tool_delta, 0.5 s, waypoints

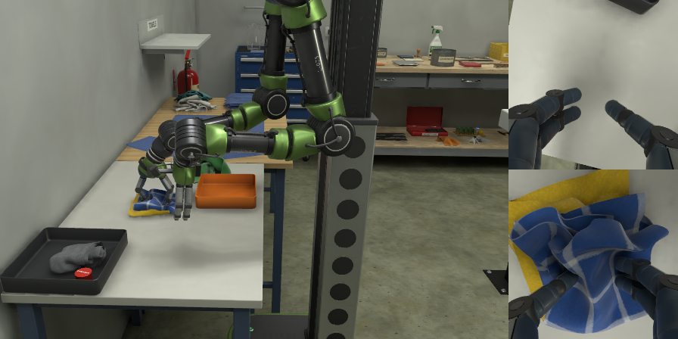R -317 662 1386, 2 100 -1, 100 -2 -1, 40, tips 0 -26 146, 12 31 147, -12 32 147. L -188 553 1100, -12 99 0, -23 -3 97, 26, tips 0 22 146, 12 -22 147, -12 -21 147. Base. Camera 686, 0 37 93, 100 -1 0

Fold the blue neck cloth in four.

R500500502500500500482t500511500i500492500m500492500 L500501500500500500501t500500500i500500500m500500500 B500500500
